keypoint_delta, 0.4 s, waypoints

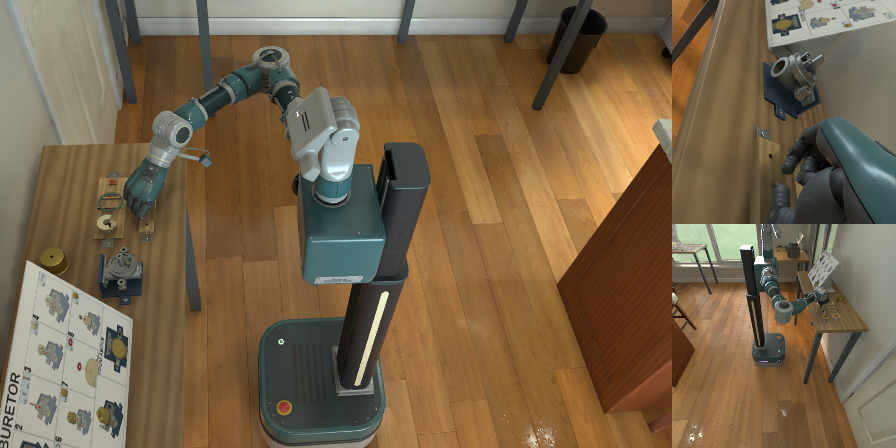R -347 1310 956, -27 96 -8, -28 -16 -95, 3, tips 17 33 106, 18 60 108, 7 43 74, -10 40 66, -22 39 60. Base. Camera 2193, 8 81 59, 100 -9 0

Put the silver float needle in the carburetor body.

R499506499500499498502501506t500501500i500498499m500500498r500500499l500500499 B500500500
